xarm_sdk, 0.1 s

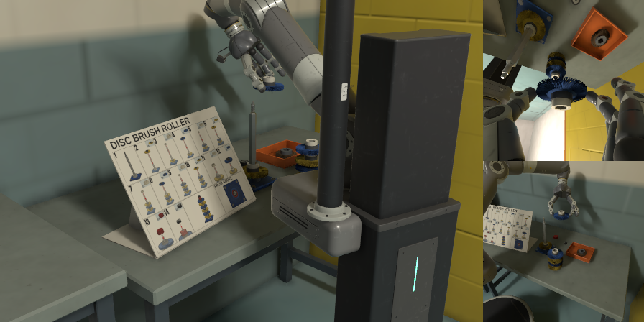R 617 -91 304, -39 -39 -83, 68 -73 1, 93, tips 0 -63 176, 30 95 176, 0 53 178, -30 95 176. Base. Camera -873 792 651, 83 -44 -34, -47 -88 0
arm.set_servo_cartesian([617.2, -91.4, 304.0, 179.0, 33.5, 42.6])
arm.set_gripper_position(520)
arm.move_thumb(0.0, -63.1, 175.9)
arm.move_index(30.3, 94.8, 176.0)
arm.move_middle(0.0, 53.4, 178.0)
arm.move_ring(-30.3, 94.8, 176.3)
base.move(0.0, 0.0, 0.0)

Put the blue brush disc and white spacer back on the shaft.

arm.set_servo_cartesian([585.5, -48.9, 308.9, 180.1, 33.9, 32.7])
arm.set_gripper_position(434)
arm.move_thumb(0.0, -52.7, 176.1)
arm.move_index(30.3, 94.5, 176.1)
arm.move_middle(0.0, 39.6, 176.8)
arm.move_ring(-30.3, 94.7, 176.3)
base.move(0.2, 0.0, 0.0)
